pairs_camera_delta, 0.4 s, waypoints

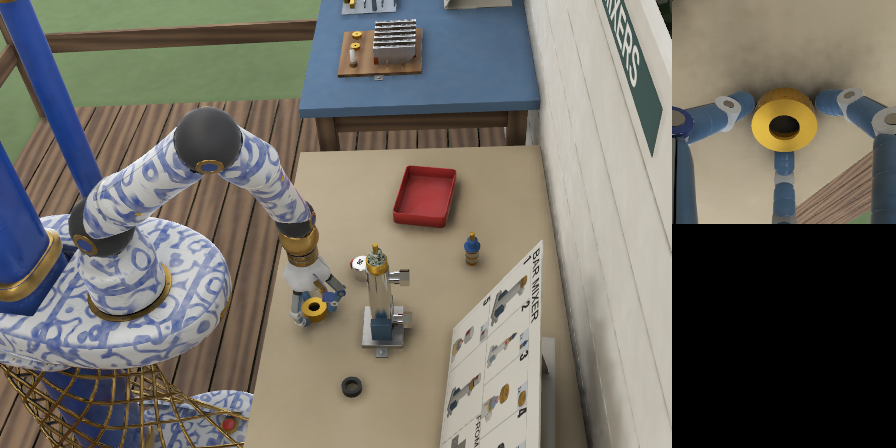R -44 170 1596, 12 72 68, -99 8 9, 54, tips 0 -34 146, 32 18 146, -29 17 145. Base. Camera 1227, -11 -72 -68

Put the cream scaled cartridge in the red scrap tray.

position x=-10 y=-58 z=-56 rotation rx=+0.2 ry=+1.9 rz=+1.6 grip=-9 thumb thumb_x=+0 thumb_y=+6 thumb_z=+0 index index_x=-6 index_y=-3 index_z=+1 middle middle_x=+3 middle_y=-2 middle_z=+1 | base forward=+0 left=+0 turn_left=+0.0
